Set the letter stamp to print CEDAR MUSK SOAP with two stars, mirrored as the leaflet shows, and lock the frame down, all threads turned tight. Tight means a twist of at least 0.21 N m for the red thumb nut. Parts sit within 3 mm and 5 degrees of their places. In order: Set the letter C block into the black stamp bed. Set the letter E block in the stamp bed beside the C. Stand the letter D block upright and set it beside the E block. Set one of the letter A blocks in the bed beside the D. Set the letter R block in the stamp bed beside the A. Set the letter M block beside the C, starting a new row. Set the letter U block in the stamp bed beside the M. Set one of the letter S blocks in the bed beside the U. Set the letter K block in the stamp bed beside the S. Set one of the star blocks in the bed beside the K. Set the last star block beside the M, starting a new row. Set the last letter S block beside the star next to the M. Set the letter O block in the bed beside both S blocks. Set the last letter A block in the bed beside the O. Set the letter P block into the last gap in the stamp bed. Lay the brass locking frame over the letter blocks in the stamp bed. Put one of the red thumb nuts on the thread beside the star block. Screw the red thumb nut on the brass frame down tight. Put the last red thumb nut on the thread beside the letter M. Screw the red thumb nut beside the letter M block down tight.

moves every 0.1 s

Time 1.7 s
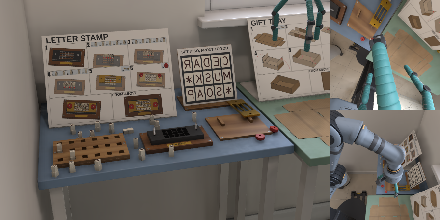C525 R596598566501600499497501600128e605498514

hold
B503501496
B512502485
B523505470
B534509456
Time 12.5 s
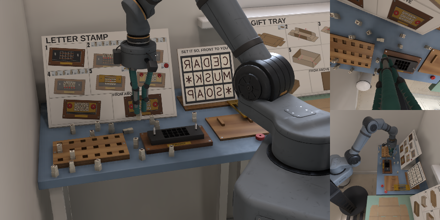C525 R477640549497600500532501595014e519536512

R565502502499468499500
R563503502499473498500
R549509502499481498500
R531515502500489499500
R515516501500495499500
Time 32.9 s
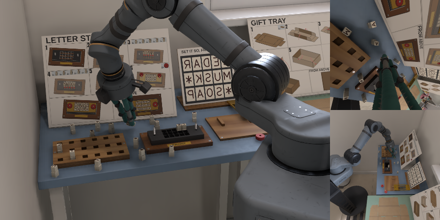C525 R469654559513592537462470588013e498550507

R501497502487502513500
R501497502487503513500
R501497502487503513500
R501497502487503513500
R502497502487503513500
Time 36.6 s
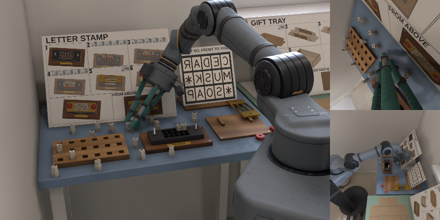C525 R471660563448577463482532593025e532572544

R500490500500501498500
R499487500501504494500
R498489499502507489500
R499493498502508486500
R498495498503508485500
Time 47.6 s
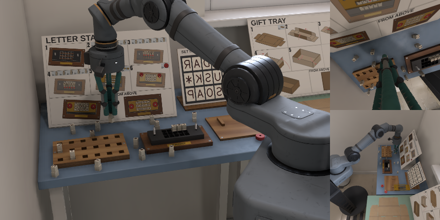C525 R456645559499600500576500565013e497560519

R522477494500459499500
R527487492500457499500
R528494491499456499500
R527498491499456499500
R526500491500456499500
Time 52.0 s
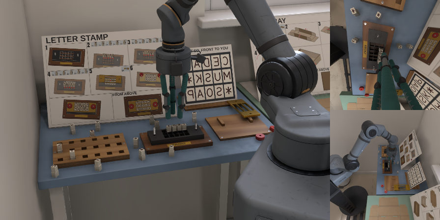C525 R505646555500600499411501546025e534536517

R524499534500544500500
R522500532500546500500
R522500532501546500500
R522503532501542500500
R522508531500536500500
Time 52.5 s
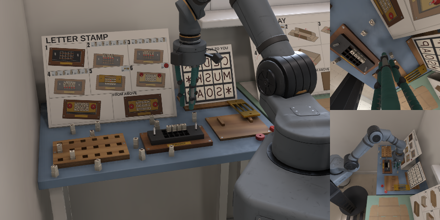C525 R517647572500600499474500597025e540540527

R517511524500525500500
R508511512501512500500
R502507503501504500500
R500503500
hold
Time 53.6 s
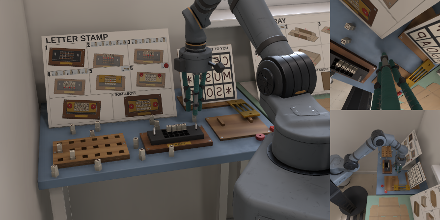C525 R520655577500600500491500600025e541546533

R501505500
R500502500
hold
hold
R500500500500500500474
hold
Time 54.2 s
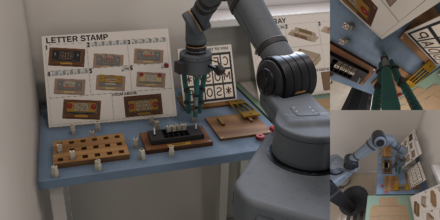C525 R520657577500600500491500600025e540547534

hold
hold
hold
hold
hold
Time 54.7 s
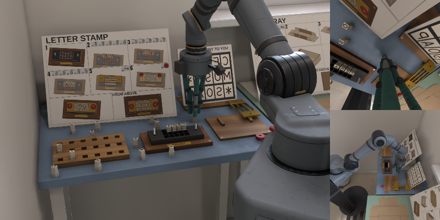C525 R520657577500600500491500600014e540547534

hold
hold
hold
R500486500
R499471499500499500500
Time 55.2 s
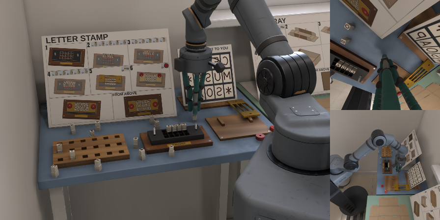C525 R520653577499600500491500600014e541546533

R497463496500498500500
R493464491500498499500
R486472483500497499500
R478481474500496500500
R470490464500495500500
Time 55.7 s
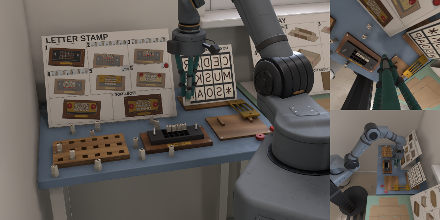C525 R513637568499600501485499599014e540536523

R463497457500495500500e485490476
R462503456500495500500
R466508460499495500500
R475516471
R485523483499498501500
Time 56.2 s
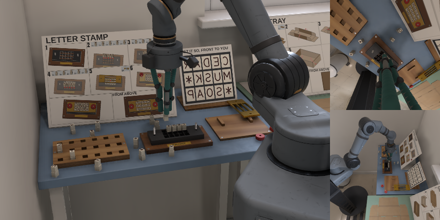C525 R496642548500600501477499597014e531533512

R494520493
R499513498
R500506500
hold
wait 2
R500501500
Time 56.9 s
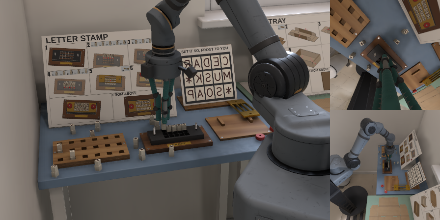C525 R495647547499600501476499597014e528535513

R500503500
R500504500
R500504500
R500505500
R500505500
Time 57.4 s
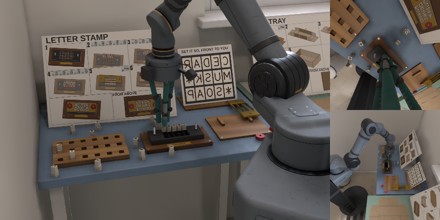C525 R495649547499600501476499597014e528536514

R500505500
R500505500
R500504500
hold
hold
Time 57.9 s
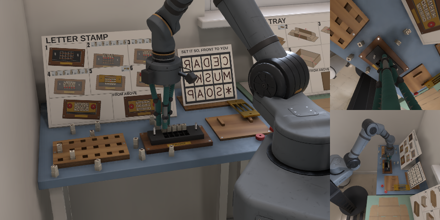C525 R496651547499600501476499597014e527537515

hold
R500500500500500500512
hold
hold
hold
hold
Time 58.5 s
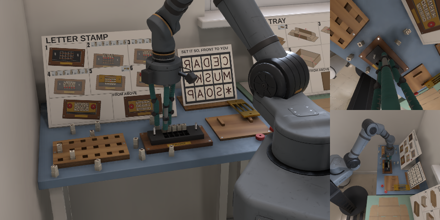C525 R496651547499600501476499597026e527537515

hold
R499496500
R497489500500501500500
R487487500500502500500
R471489501500504499500
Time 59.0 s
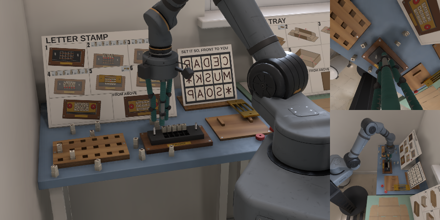C525 R492647547499600501479499598026e527536514

R455494502500506499500
R444498502500509500500
R440500502500511500500
R440500502500512500500
R440501502500511500500
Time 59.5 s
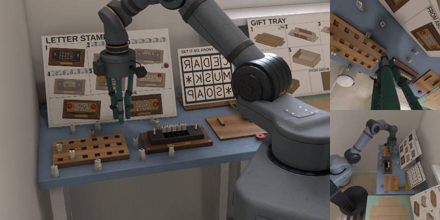C525 R461646547501600500497500600026e506546513

R441502503501510501500
R449506503501508501500
R462512502501506501500
R477514502
R490511502
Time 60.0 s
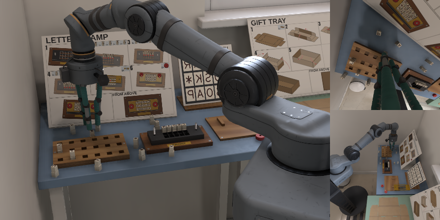C525 R441651547501600500509500600026e487566512

R497506502
R499502502500500501500
R500500501
hold
hold
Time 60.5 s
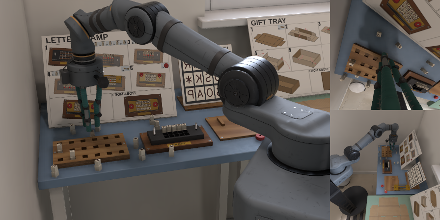C525 R441652548500600500509500600026e487567513

R501504501500501500500
R501509501500503500500
R501510501
R500508500
R500505500
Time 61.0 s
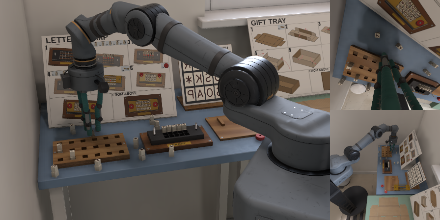C525 R441656548500600500511500599026e487568513

hold
hold
R500500500500500500474
hold
hold
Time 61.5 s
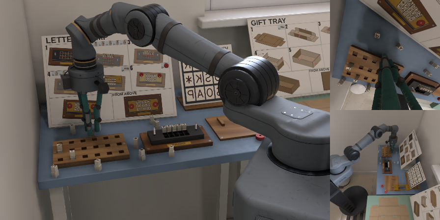C525 R441657548500600500511500599015e487568513

hold
hold
hold
hold
hold
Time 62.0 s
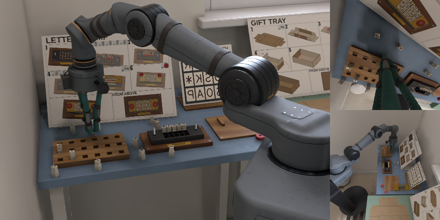C525 R441657548500600500511500599013e487568513

hold
hold
R500488500500499500500
R502474500500497500500
R507466499500492500500
R515467498500487500500
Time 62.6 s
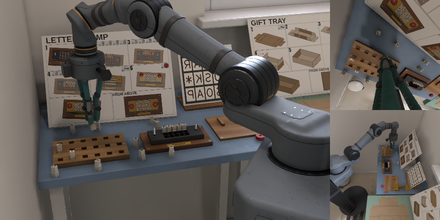C525 R443646548500600500503500600013e489563512

R531476498500480500500
R546486498500474499500
R556493497499469499500
R560498496499464499500
R562501496499461499500e548475501
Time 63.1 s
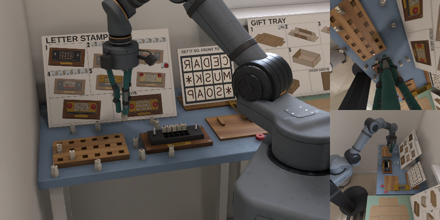C525 R469640547499600501448499586013e509543512

R562501496499460499500
R563501496498461499500
R562501496499464499500
R559503496499469499500
R555505496499474499500
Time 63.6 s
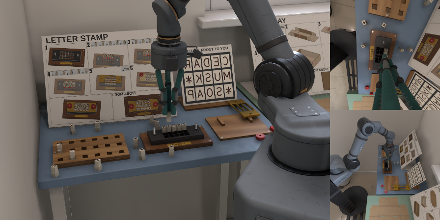C525 R503641546499600499407500536013e534532511

R540510498499482499500
R523515499500491499500
R510515500500496499500
R502511500
hold
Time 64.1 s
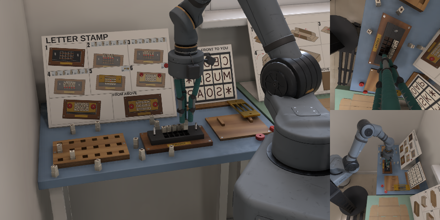C525 R512647545500600498403501523013e540532513

R500501500
hold
R500500500
hold
R500502500
R500504500
R500505500
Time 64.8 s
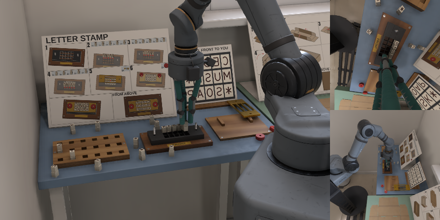C525 R512648545500600498403501523013e540533514

R500504500
R500504500
R500504500
R500505500
R500505500
